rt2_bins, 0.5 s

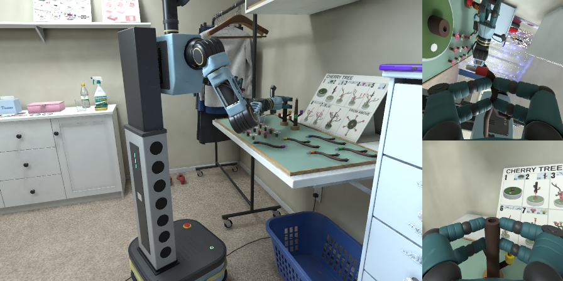R 625 -171 956, 100 -3 1, -3 -100 0, 14, tips 19 -15 108, 19 15 108, -19 16 109, -19 -16 109. L 508 85 1019, -37 -93 0, 29 -12 95, 0, tips 19 8 107, 19 -9 107, -19 -9 107, -19 9 107. Base. Camera -526 -1061 1168, 56 78 -29, 80 -59 -3

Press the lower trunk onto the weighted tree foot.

0 128 129 143 128 128 128 254 128 129 127 128 126 127 128 126 126 128 130 125 128 128 128 128 128 128 255 128 128 128 128 128 128 128 128 128 128 128 128 128 128 128
